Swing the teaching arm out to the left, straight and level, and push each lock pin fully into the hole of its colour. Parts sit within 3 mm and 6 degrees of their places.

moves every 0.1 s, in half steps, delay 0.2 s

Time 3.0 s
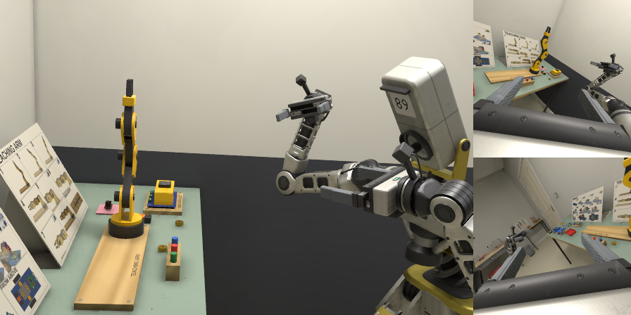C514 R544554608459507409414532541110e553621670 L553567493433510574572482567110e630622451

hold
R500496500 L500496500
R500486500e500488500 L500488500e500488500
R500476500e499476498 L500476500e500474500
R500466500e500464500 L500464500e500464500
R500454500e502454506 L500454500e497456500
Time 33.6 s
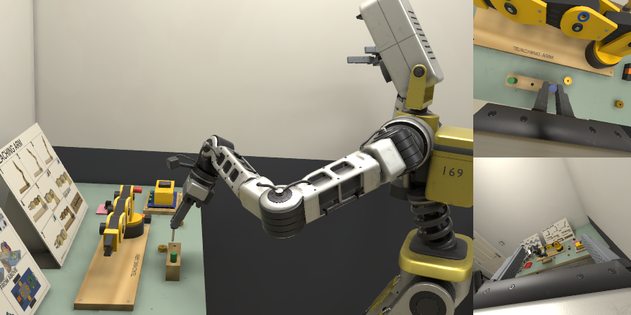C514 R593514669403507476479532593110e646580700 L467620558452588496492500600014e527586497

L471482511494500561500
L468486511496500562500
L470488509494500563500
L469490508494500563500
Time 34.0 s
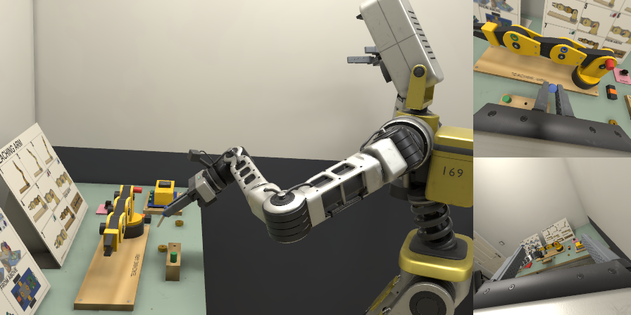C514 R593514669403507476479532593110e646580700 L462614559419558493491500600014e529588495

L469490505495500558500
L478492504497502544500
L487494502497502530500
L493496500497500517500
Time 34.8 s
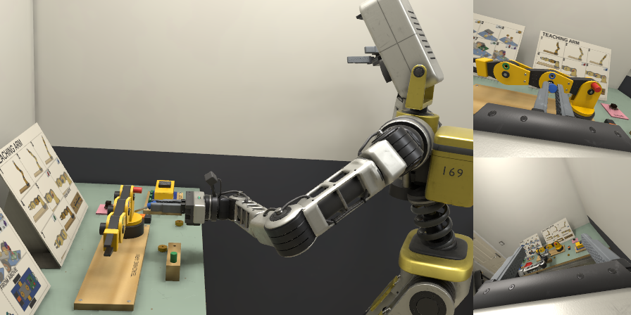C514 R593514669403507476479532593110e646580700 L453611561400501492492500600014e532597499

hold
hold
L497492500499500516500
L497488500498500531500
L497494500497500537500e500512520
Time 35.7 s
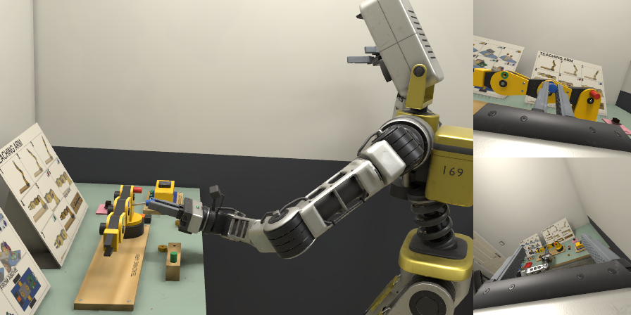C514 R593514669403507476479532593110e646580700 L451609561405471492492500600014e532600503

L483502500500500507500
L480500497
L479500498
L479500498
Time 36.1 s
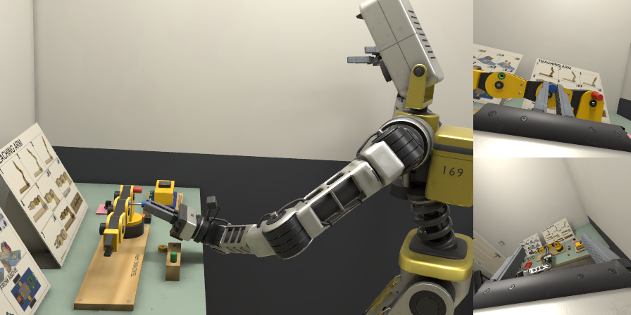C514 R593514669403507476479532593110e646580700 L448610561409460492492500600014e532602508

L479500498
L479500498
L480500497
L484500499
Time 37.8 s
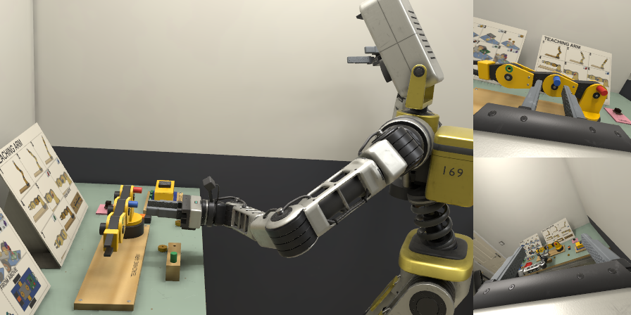C514 R593514669403507476479532593110e646580700 L452611557400500492492500600039e532597498

L548520453505500442500
L545522450505498442500
L543524450505498442500
L538526453505500442500
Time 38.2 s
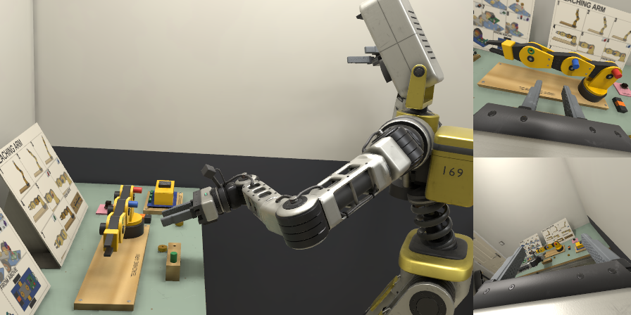C514 R593514669403507476479532593110e646580700 L463615548410543493492500600039e535586485

L534526458504500440500
L527526466505498442500
L521526475505498445500
L516520484504500458500
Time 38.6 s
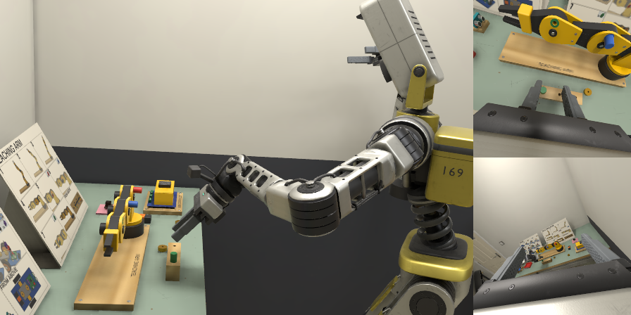C514 R593514669403507476479532593110e646580700 L471621538437578494492501600039e538577477

L509514496505500472500
L504508499501500484500
L500502500500500493500
hold
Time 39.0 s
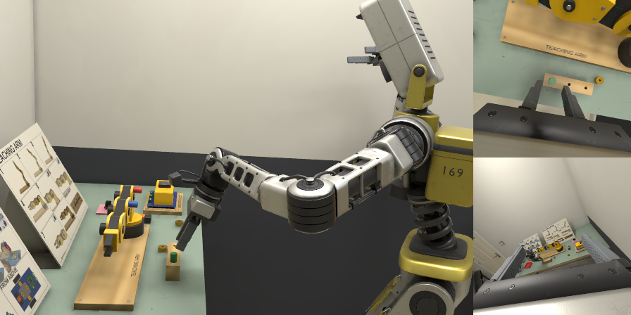C514 R593514669403507476479532593110e646580700 L474625535460592497492500600039e537575478

hold
L490524500
L483544500
L484540499
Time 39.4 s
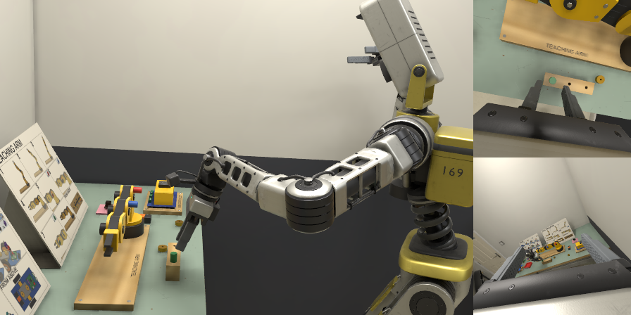C514 R593514669403507476479532593110e646580700 L473625535463593497492500600039e537576479

L490524500
L494512499
L497506500
hold
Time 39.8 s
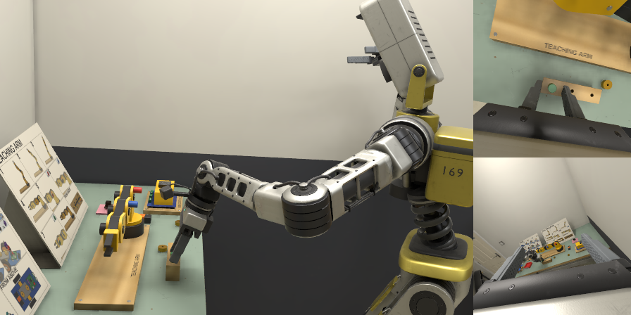C514 R593514669403507476479532593110e646580700 L471633535463593497492500600039e536579481

hold
L500500500500500500460
hold
hold
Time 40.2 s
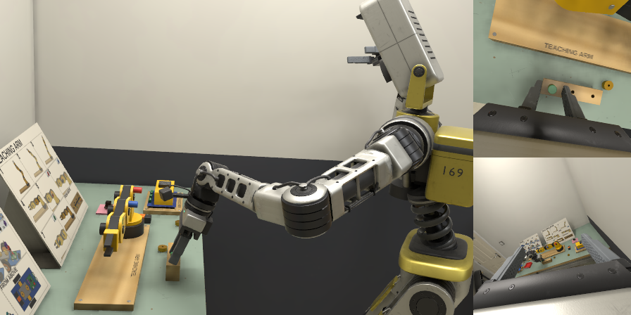C514 R593514669403507476479532593110e646580700 L470633535463593497492500600039e536579481

hold
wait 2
L500468500501500502500
L498438501501500504500
L494432499499500516500
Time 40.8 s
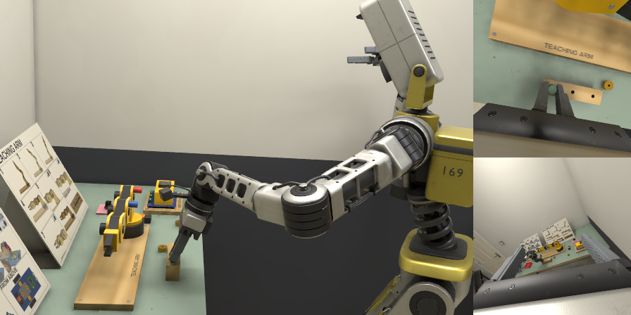C514 R593514669403507476479532593110e646580700 L470633535463593497492500600014e536579481

L489442498497500530500
L482454496494500546500
L479466495494500556500
L477474495494500561500
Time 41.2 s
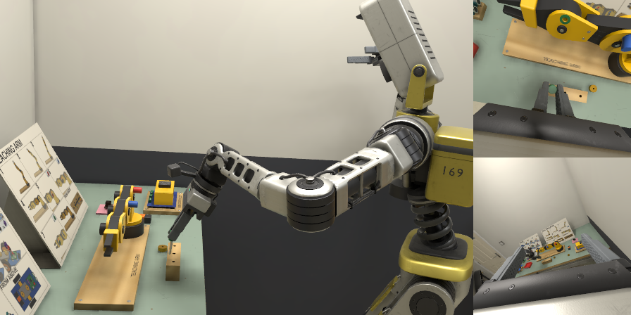C514 R593514669403507476479532593110e646580700 L468618535447585495492500600014e537575478

L474482494496500562500
L469486495496500562500
L469488495494500561500
L469490495494500561500
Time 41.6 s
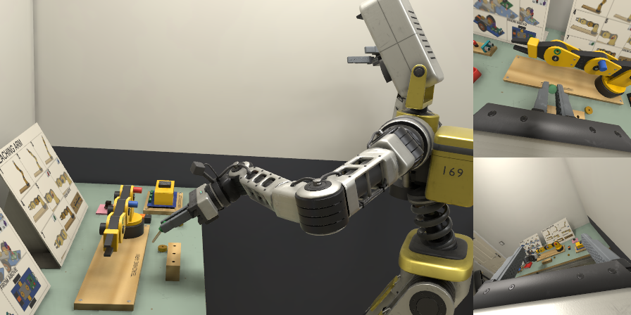C514 R593514669403507476479532593110e646580700 L464614534418557493491500600014e541575474

L470490497495502558500
L479492498495502545500
L487492499497500530500
L494494499499500516500
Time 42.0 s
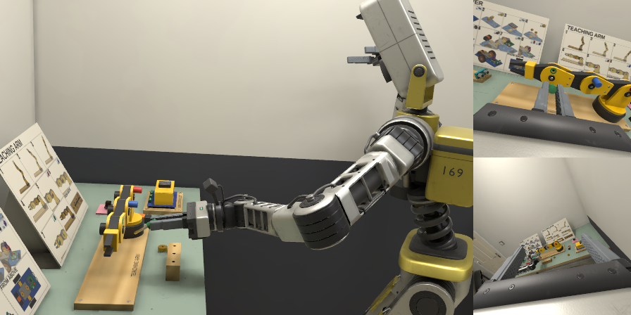C514 R593514669403507476479532593110e646580700 L456612533401512492492500600014e542582476

L497498500500500507500
hold
hold
hold
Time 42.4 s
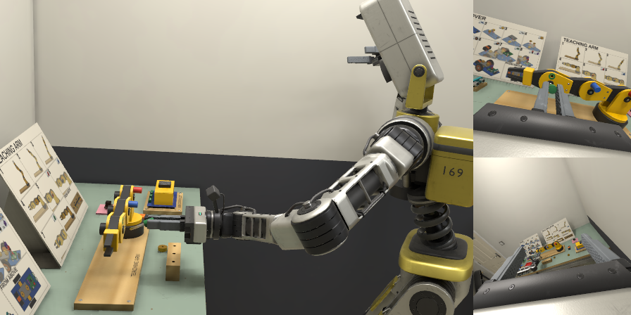C514 R593514669403507476479532593110e646580700 L455611533400500492492500600014e542585477

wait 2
L497492500497500517500
L494486499496500532500
L494492499497500537500
L494500499497500537500
L494506499497500534500
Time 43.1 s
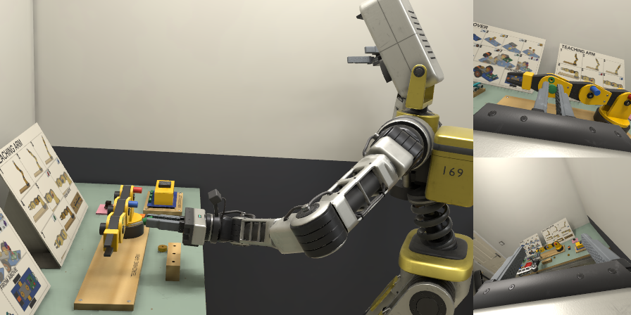C514 R593514669403507476479532593110e646580700 L455610532401492492492500600014e542588479

L493506500499500526500e491524529
L487504499499500516500
L482502498
L480502500
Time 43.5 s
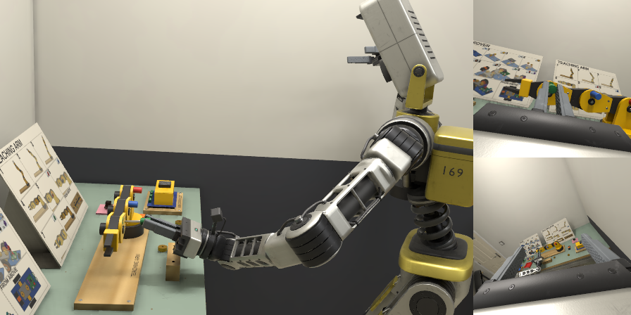C514 R593514669403507476479532593110e646580700 L453610532406466492492500600014e541595485

L479500498
L479500498
L479500498
L479500498
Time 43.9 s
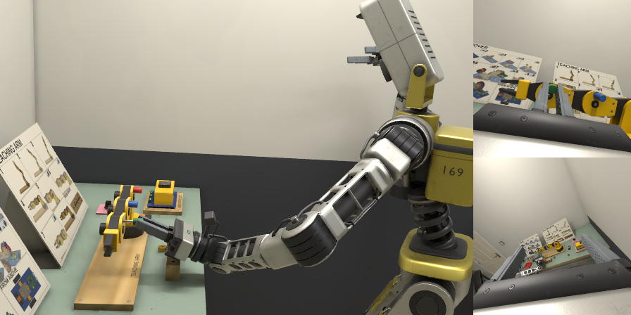C514 R593514669403507476479532593110e646580700 L449610532408462492492500600014e539596488

L480500497
L484500499
L490500500
hold
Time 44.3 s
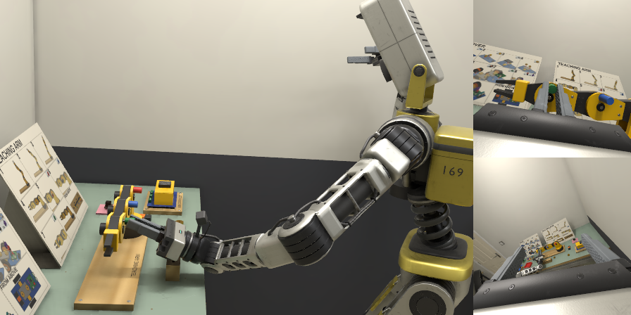C514 R593514669403507476479532593110e646580700 L445610532408462492492500600014e538596490

L496500501500500500500
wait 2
L497500500500500500525
L503500500500500497531
L523498501501500484500
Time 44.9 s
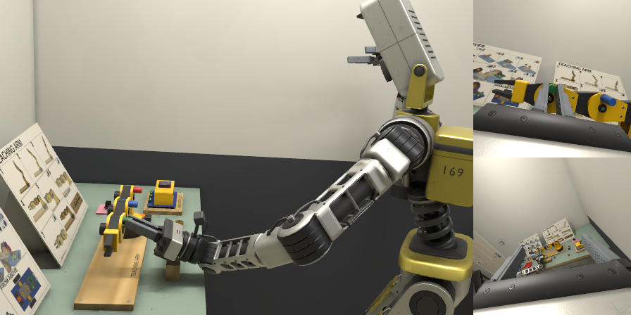C514 R593514669403507476479532593110e646580700 L443610531408461492492500600014e538597490

L546494502501500470520
L554488503503500463500
L553486506503500463519
L553482506503500463500
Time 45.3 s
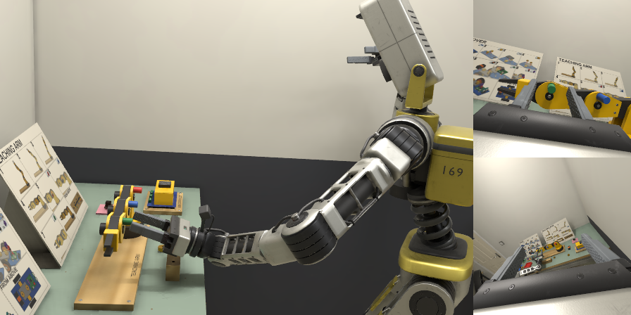C514 R593514669403507476479532593110e646580700 L447610532405469492491500600059e540593484

L551480505504500465507
L540482504503500473500
L524486502500500483500
L513494501500500490500
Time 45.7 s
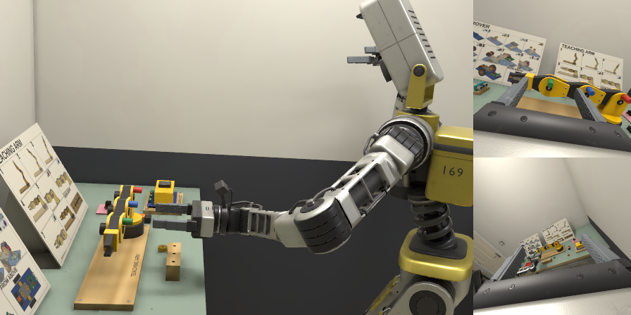C514 R593514669403507476479532593110e646580700 L460606533400500492492500600090e543583475

hold
L500498500
L500498500
hold
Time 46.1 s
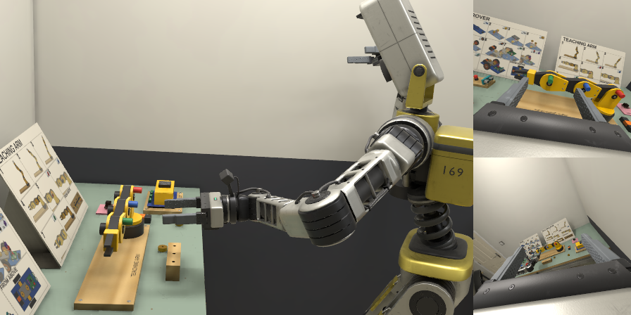C514 R593514669403507476479532593110e646580700 L464604533401509492492500600090e544579473

hold
hold
hold
hold
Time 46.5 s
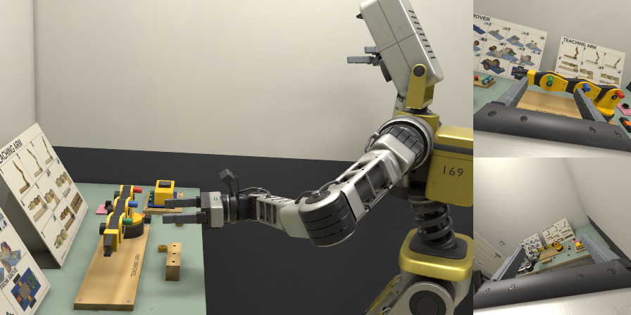C514 R593514669403507476479532593110e646580700 L464604533401509492492500600090e544579473

hold
hold
hold
hold
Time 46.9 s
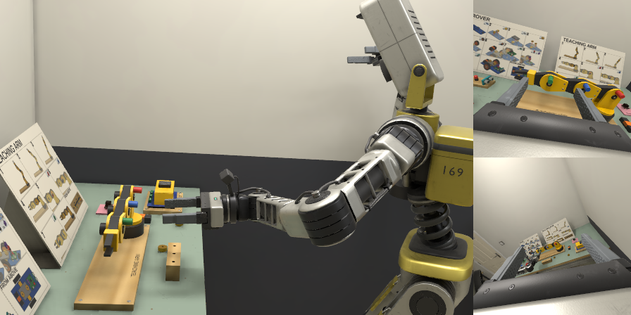C514 R593514669403507476479532593110e646580700 L464604533401509492492500600090e544579473

done
